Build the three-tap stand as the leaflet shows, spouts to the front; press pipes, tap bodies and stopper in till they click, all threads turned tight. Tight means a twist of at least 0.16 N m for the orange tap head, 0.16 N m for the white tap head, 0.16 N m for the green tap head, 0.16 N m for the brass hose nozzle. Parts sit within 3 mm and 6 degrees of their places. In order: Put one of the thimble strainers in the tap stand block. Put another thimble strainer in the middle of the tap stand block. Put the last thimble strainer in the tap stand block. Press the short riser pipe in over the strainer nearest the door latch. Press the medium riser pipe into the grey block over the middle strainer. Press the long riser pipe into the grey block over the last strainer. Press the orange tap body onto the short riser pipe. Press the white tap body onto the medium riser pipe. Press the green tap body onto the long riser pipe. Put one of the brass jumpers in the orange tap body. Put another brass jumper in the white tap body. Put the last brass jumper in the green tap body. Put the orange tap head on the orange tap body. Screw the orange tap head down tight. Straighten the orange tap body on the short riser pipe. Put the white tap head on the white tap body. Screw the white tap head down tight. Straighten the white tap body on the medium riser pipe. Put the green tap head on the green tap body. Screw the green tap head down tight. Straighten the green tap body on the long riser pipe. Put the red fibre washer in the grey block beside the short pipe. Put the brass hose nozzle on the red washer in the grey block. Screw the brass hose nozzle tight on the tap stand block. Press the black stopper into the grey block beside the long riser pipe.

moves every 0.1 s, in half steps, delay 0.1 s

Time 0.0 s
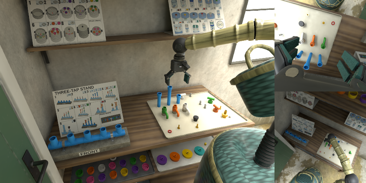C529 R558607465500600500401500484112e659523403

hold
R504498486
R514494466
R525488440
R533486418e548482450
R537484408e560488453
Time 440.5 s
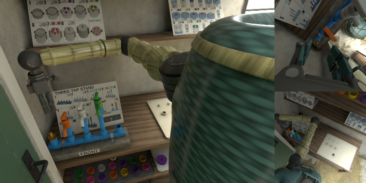C529 R391600403500600500558500419056e490545474

R584460521500522500500
R588462523500524500500
R588462523500524498500
R588462523500524498500e590470515
R588462523500524498500
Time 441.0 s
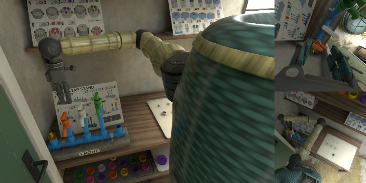C529 R411591408499600500542500409056e509540479

R590464521500522498500
R584464521500522498500
R576468519500520498500
R558476515498516498500e568486499
R538484510498510498500e544486496
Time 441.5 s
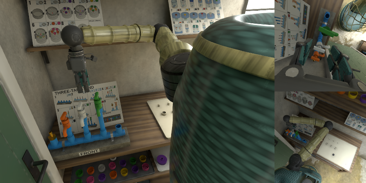C529 R434581414499600500522501402056e534534481

R518492504500504498500
hold
hold
hold
R502498498
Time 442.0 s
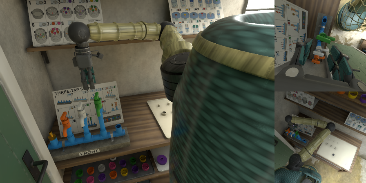C529 R439579416500600500517500401056e540532481

hold
hold
R500498498
hold
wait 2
B500500498
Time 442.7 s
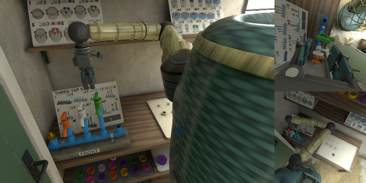C529 R439579416500600500517500401056e540532481

B500500492
B500500484
B500500475
R504500500 B500500466
R504500500500502502500 B500500457
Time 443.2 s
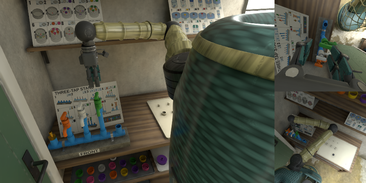C529 R448579425500600500510500400056e553532482

B500500450
R502498500500500500500 B500500443
R502498500 B500500437
B500500432
R502498498 B500500427
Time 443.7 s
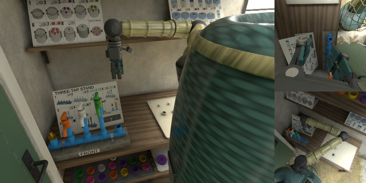C529 R474579446500600500490500401056e585532481

B500500423
B500500421
B500500419
B500500418
B500500418
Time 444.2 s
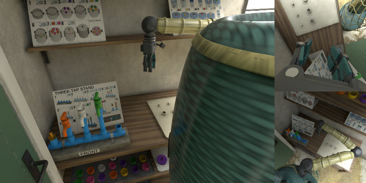C529 R525579468500600500458500409056e646532463

B500500420
B500500422
B500500425
B500500429
B500500434
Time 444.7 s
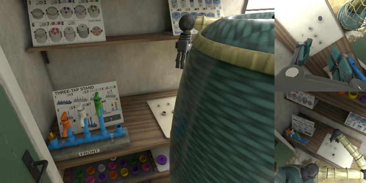C529 R575579472500600500434500425056e688532433

B500500440
B500500447
B500500454
B500500461
R496500500 B500500469
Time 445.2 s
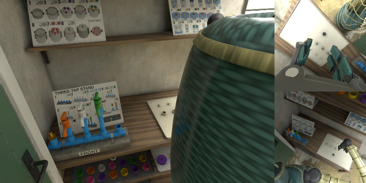C529 R605579468500600500421500438056e708532411

R496500500 B500500478
B500500488
R496498500
hold
hold
